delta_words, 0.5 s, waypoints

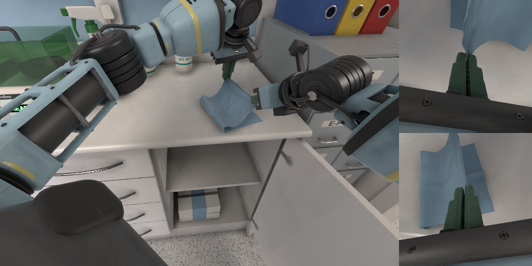R 152 253 425, -28 58 76, 94 1 33, 2. L 89 252 575, -2 94 34, -95 8 -30, 2. Head 39 41. Camera 1204, 0 66 75, 100 0 0

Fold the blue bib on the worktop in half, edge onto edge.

R right 30 down 49 away 10 tipnear 1 cw 1 close 2 L right 29 down 47 away 10 tipaway 1 open 1 E499500
